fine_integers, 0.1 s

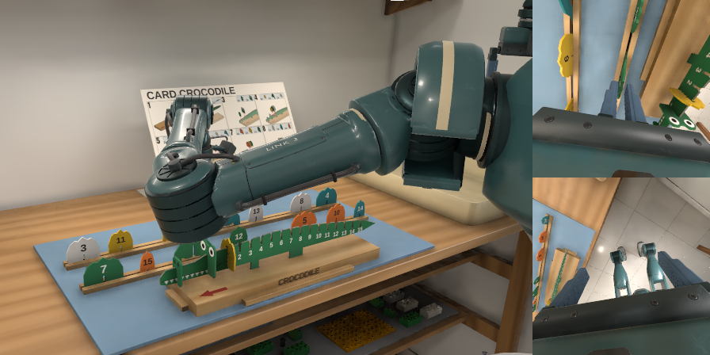R 415 39 329, 0 0 -100, 0 -100 0, 110. L 201 593 80, 0 -1 -100, -66 -75 1, 12. Base. Camera -638 272 469, 93 21 -31, 24 -97 4
41483,3894,32945,-31412,10,-3,11000,20079,59330,7965,29300,-11012,93,1248,0,0,0

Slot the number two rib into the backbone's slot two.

41483,3872,32943,-31410,12,-2,11000,20070,59330,7581,29313,-10999,94,1248,1,-6,-1
